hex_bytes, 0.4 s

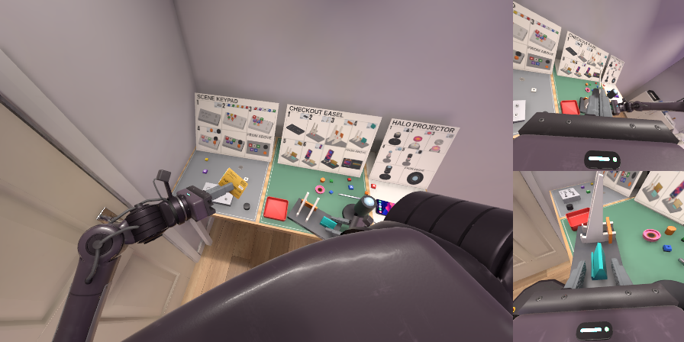R 309 799 299, -71 50 49, 57 0 82, 48. L -78 468 281, 76 26 60, 63 -53 -57, 0. Base. Head -28 54. Camera 843, 0 81 58, 100 0 0

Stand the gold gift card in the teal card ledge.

9D87C45D98817E095FD28732813A4D6B36A7DA8FEF800800800800800
